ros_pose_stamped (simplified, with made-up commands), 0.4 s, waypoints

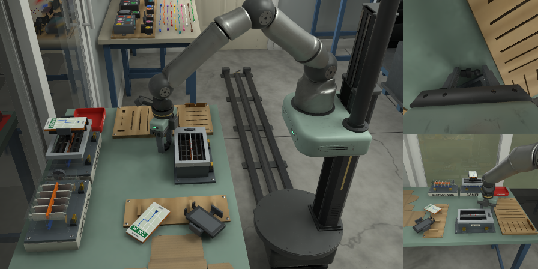R 604 194 864, -1 -4 -100, -42 -91 4, 55. Base. Camera 571 1276 1674, -7 -81 -58, -100 8 1
pose: {position: {x: 0.6039, y: 0.1944, z: 0.8637}, orientation: {x: 0.976, y: -0.216, z: -0.001, w: 0.022}}
gripper: {position: 0.0550}
base: {forward: 0.0000, left: 0.0000, turn_left: 0.000}

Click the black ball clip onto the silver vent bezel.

pose: {position: {x: 0.6038, y: 0.1941, z: 0.8637}, orientation: {x: 0.976, y: -0.216, z: -0.001, w: 0.022}}
gripper: {position: 0.0194}
